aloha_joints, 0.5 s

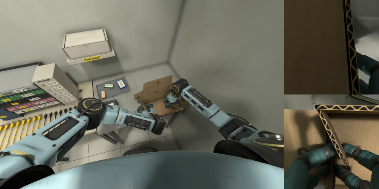R joints 17 36 -34 93 39 -87 -77, 438 -254 814, 2 1 -100, -27 96 0, 1, tips 22 6 126, 19 23 127, -19 7 128, -19 -8 128. L joints 57 -10 -119 78 17 -93 37, 411 -57 838, 74 20 -65, -26 96 0, 33, tips 19 24 131, 19 -25 131, -19 -24 131, -19 24 131. Torso joints 793. Base. Head -7 57. Camera 119 -8 1480, 54 -6 -84, -12 -99 0
[0.991, -0.168, -2.074, 1.356, 0.299, -1.617, 0.649, 0.29, 0.019, 0.024, 0.131, 0.019, -0.025, 0.131, -0.019, -0.024, 0.131, -0.019, 0.024, 0.131, 0.295, 0.633, -0.595, 1.619, 0.683, -1.510, -1.343, 0.00, 0.022, 0.006, 0.126, 0.019, 0.023, 0.127, -0.019, 0.007, 0.128, -0.019, -0.008, 0.128, 0.793, 0.000, 0.000, 0.000, -0.117, 1.001]

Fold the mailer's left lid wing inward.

[1.090, 0.165, -1.750, 1.808, 0.618, -1.501, 0.468, 0.30, 0.019, 0.024, 0.131, 0.019, -0.025, 0.131, -0.019, -0.025, 0.131, -0.019, 0.025, 0.131, 0.292, 0.623, -0.607, 1.594, 0.669, -1.491, -1.345, 0.00, 0.023, 0.010, 0.124, 0.019, 0.020, 0.127, -0.019, 0.005, 0.128, -0.019, -0.007, 0.128, 0.792, 0.000, 0.000, 0.000, -0.117, 1.001]
